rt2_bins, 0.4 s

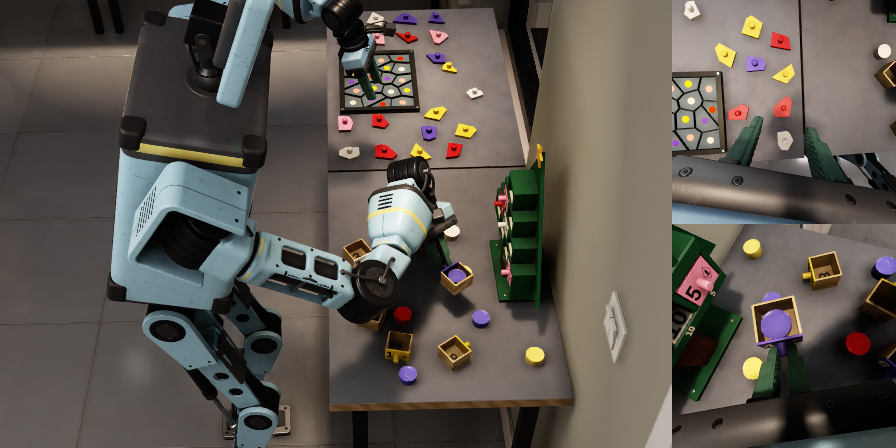R 477 -50 89, 34 -46 -82, -81 -59 0, 10. L 347 398 202, 33 -9 -94, -25 -97 0, 51. Base. Camera 283 -1342 1639, -1 67 -74, 100 -1 -3

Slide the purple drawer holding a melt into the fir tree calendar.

0 136 133 156 128 128 185 239 128 128 128 128 128 128 137 128 128 128
